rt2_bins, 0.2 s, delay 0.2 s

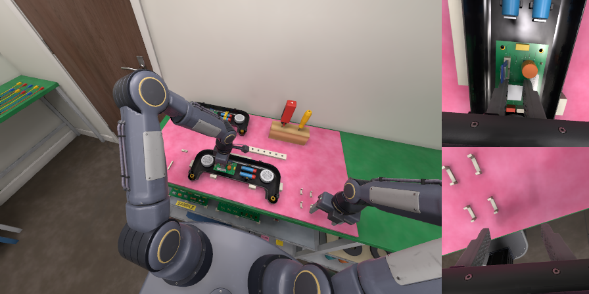R 318 -296 63, 0 0 -100, -26 -97 0, 70. L 444 126 40, 0 0 -100, -100 1 0, 19. Base. Camera 41 20 716, 58 17 -79, 29 -96 0

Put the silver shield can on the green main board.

0 129 128 128 128 128 128 94 128 127 132 128 128 128 175 128 128 128
